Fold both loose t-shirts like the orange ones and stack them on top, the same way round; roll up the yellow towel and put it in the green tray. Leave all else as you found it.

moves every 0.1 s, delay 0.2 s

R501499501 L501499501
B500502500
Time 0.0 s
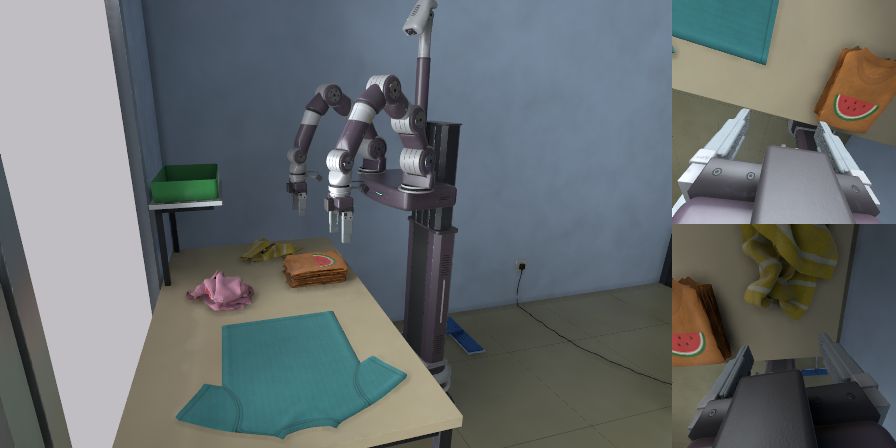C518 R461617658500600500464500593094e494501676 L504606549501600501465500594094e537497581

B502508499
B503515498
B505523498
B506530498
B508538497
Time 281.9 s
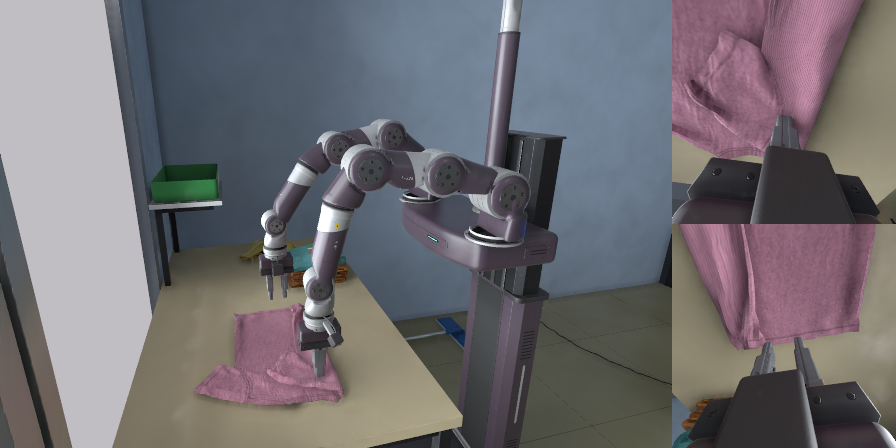C518 R456646525500600500404500473030e500536541 L491658453500600499596500527000e516536459

L500487501
L497479501
L496476501
L498484500
L500494500
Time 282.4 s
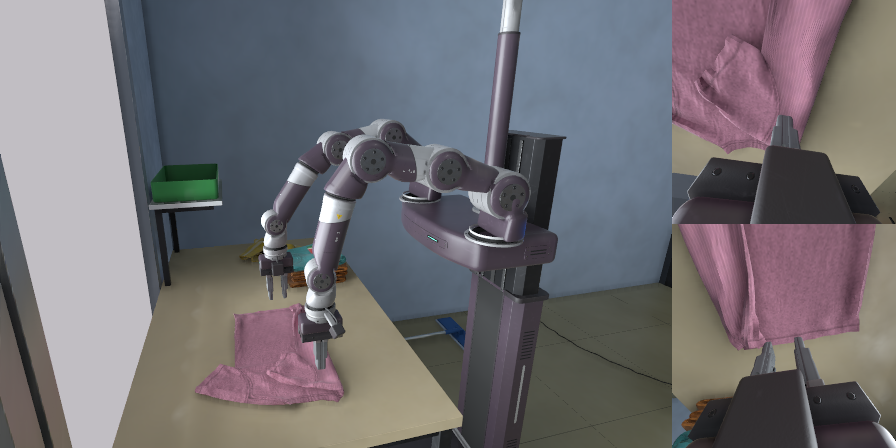C518 R456646525500600500404500473030e500536541 L491652454500600499596501527000e517532459

hold
hold
B503500500
B512500500
B525500500
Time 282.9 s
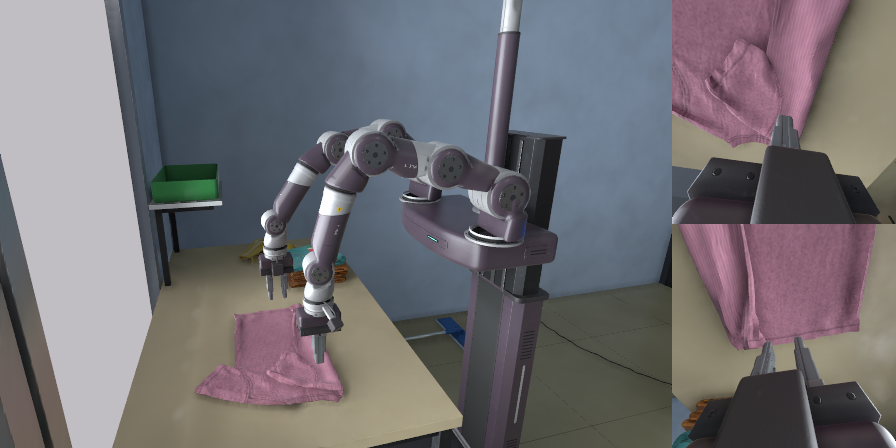C518 R456646525500600500404500473030e500536540 L490650454500600499596500527000e517528460

B537500500
B546500500
B551500500
B552500501
B548500501
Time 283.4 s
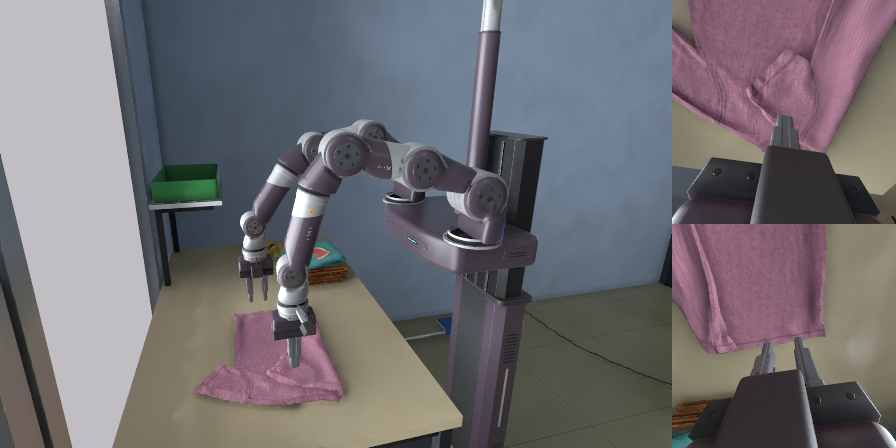C518 R439646521500600500404500473030e486537537 L473650449500600499596500527000e503529456

B540500500
B530500500
B518500500
hold
hold
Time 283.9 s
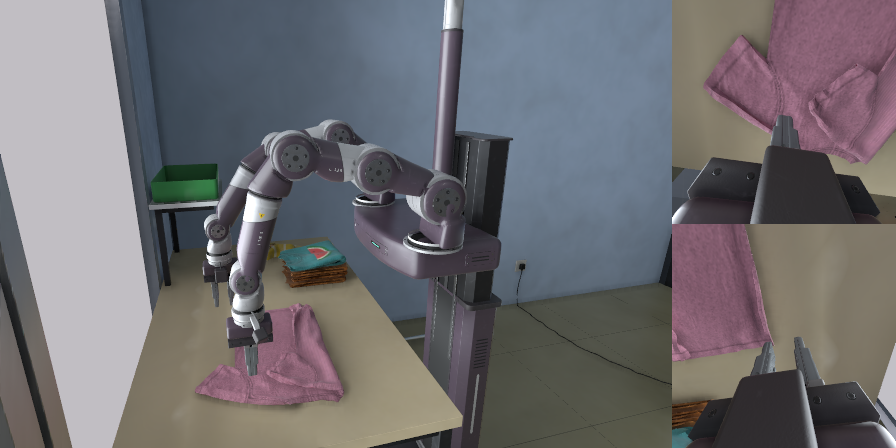C518 R417646515500600500404500473030e464536530 L452650444500600499596500527000e481528450

hold
hold
hold
hold
hold
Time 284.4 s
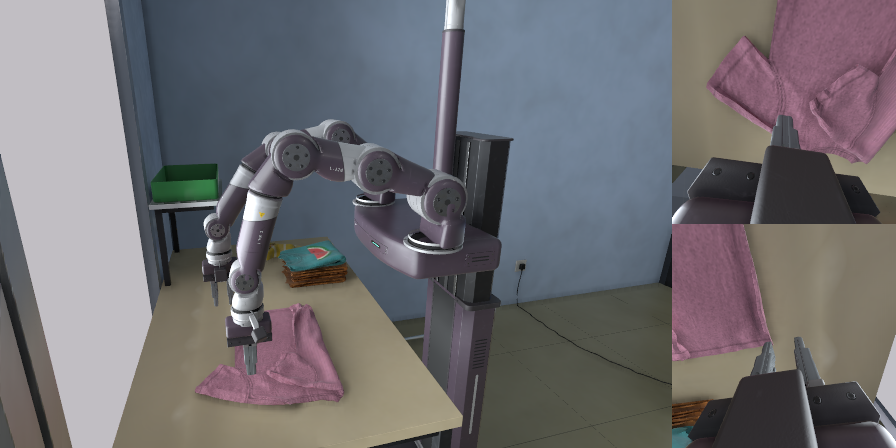C518 R418645515500600500404500473030e462536530 L452650444500600499596500527000e480528449

hold
hold
hold
R506503502 L486500497500500500510
R512506504 L472500494500500500520
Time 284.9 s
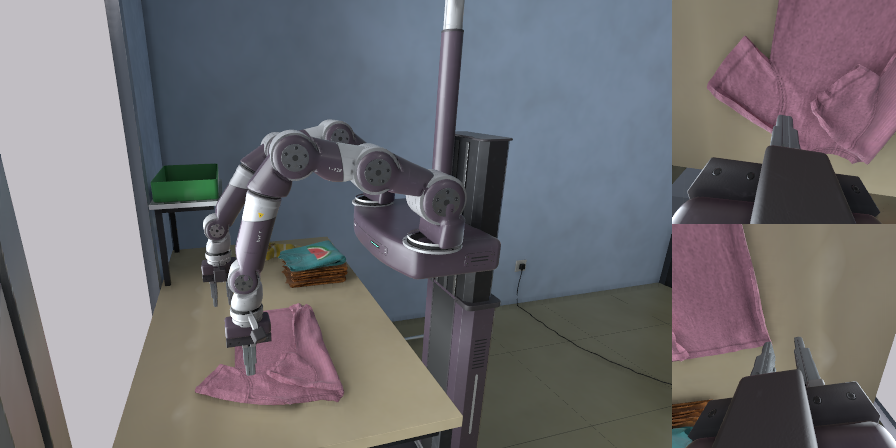C518 R418646515500600500404500473030e462536530 L452650444500600499596500527000e480528449

R515507504 L468501494500501500500
R513507504 L471501496500501500510
R512508504500501500500 L474501497
R511508503 L477503498500500501500
R510509503 L480505499
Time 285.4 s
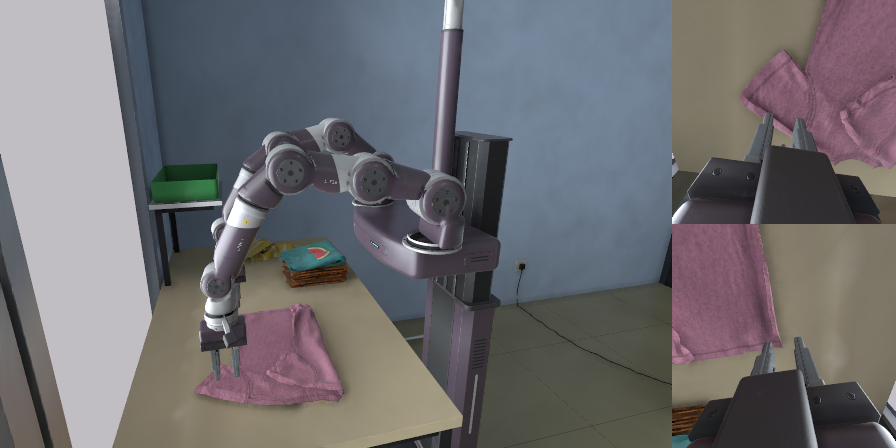C518 R423649517500600500404500473030e463536530 L438650441501600500596499526030e478535449

R508509503 L482507500500500501504
R507509502 L484509502
R507509501 L487510503
R504505501 L493506502
hold
